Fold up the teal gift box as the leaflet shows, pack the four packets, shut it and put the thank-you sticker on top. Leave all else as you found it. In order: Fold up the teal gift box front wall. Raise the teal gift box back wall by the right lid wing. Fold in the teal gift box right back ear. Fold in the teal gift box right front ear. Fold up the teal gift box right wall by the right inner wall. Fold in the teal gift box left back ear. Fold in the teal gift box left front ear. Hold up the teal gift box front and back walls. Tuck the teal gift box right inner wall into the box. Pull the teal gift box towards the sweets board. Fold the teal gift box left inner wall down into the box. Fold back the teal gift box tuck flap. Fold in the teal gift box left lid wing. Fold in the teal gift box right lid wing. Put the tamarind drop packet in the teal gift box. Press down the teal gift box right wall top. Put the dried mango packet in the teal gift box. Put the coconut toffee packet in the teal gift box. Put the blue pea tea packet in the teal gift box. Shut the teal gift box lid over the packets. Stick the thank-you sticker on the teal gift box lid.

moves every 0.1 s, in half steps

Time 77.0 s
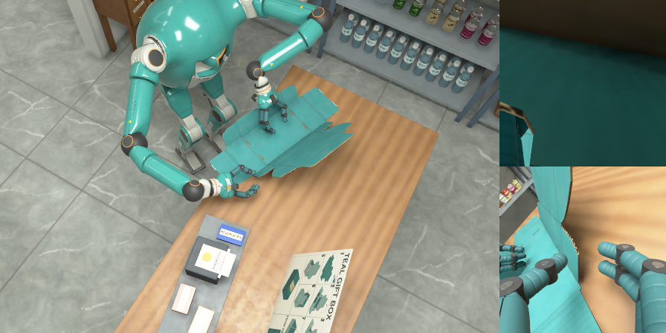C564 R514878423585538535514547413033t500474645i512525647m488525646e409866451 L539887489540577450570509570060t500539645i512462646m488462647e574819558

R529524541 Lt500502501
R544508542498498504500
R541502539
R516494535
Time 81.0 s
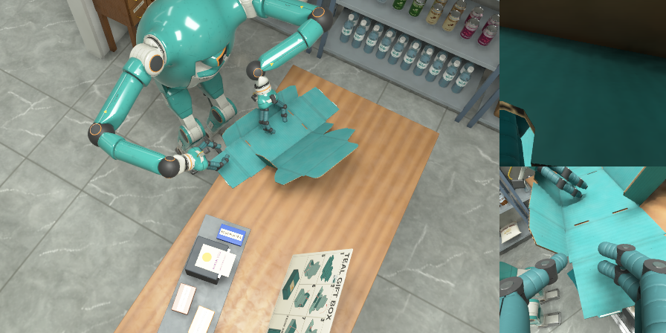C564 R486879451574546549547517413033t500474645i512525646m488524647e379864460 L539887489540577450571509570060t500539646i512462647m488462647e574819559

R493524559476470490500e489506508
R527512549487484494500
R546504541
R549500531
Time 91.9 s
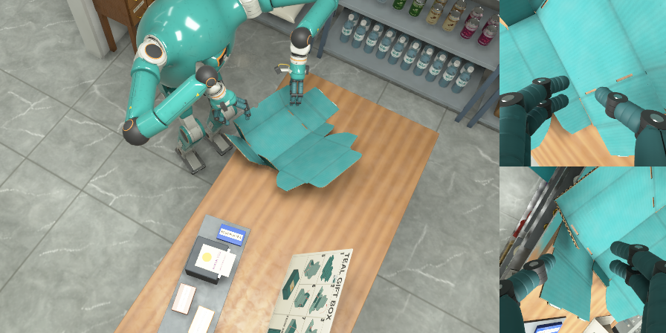C564 R502855477541591490589463525060t500461646i512538647m488538647e421836448 L554861500495586449485550585030t500524645i512477646m488476646e587816599

R588524562451470527500e647420529 L564506498491448563500
R580538545458476521500e617426539 L563506500495450563500
R566554524465482516500e589466531 L561510499499452564500
R544568502476490504500 L562506497500452567500e502518532
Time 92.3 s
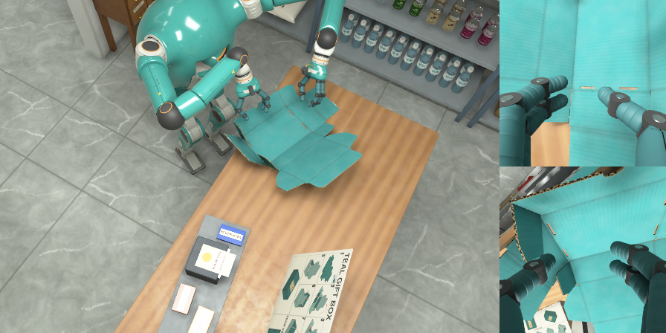C564 R519863487529589465586491550060t500461646i512538647m488538647e448823456 L567863500477576440434533567033t500525645i512476647m488476647e588822610

R524582488487496496500 L562508497503456569500
R515580483491498491500 L563506496507458571500
R513572484493500492500 L562510497511460572500
R508554488493500492500 L562508497513464572500
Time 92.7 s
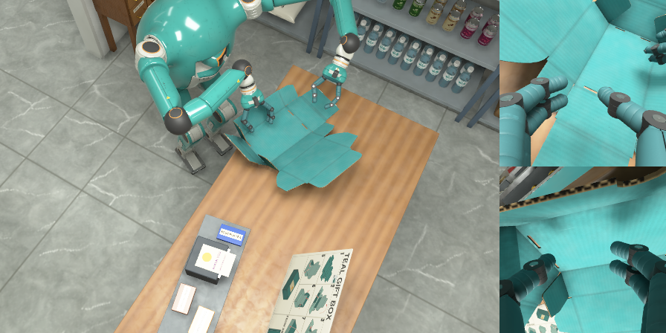C564 R523878483533584458585493552060t500461646i512538647m488538647e451831455 L579864500462564433411494544033t500525645i512476647m488476647e589827613

R505542494495498493500 L562508497513466572500
R502534496e496514496 L560508497517468573500e508550479
R501528498497500496500e501518498 L557508497517474569500e507562477
R503514499 L536506500510484543500e505544485
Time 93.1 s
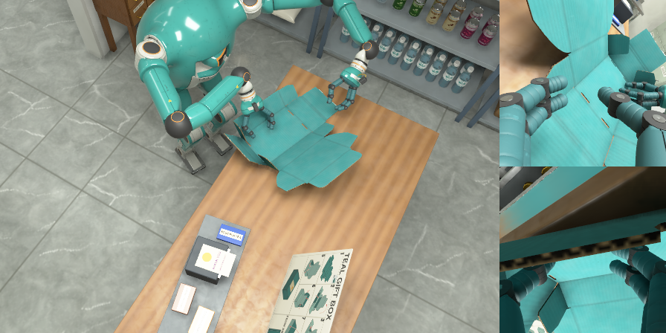C564 R524886482537581454585491552060t500461646i512538647m488538647e451836455 L593865499448545428424437516033t500525645i512476647m488476647e591837609

L512504499504494515500
hold
Rt500501500
hold
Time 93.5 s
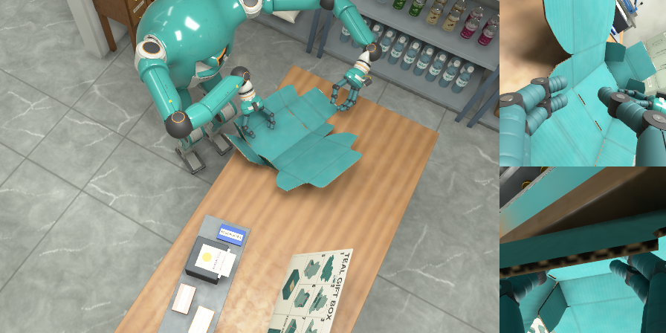C564 R524887482537580454585491552061t500460645i512537646m488538647e451836455 L595866499447542427428432513033t500525645i512476647m488476647e591839608

Rt500501500
Ri500502500 L503500499
hold
Ri500502501
Rt500502501
hold
Ri500502501
R501516498t500502500 L509518487
R501520498 L523548467e501548458
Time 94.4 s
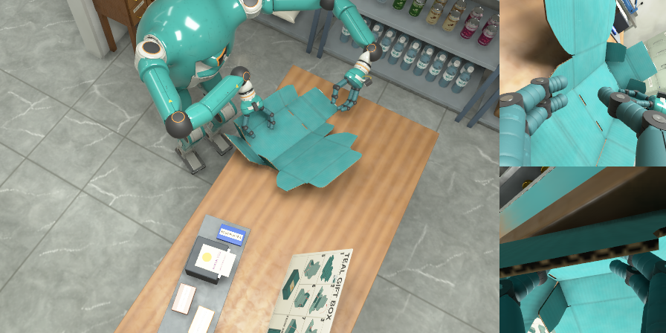C564 R524886482537580454585491552060t500461646i512538647m488538647e451836455 L595866499447543427428432513033t500525645i512476647m488476647e591840607

R501522498 L529568452500498500500e499574439
Ri500502501 L522570446e493570438
R501522498 L502550452e490554453
L478524460
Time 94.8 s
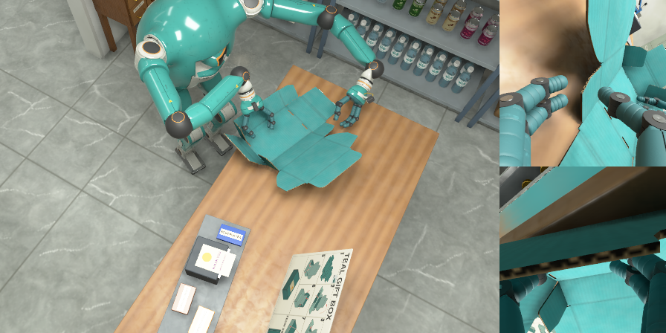C564 R524887482538580453585491552060t500461645i512538646m488538647e451836455 L599879489447542427428432513033t500525645i512476647m488476647e590854594

L462508465
Ri500503501 L454502466
L457502487
L462498523
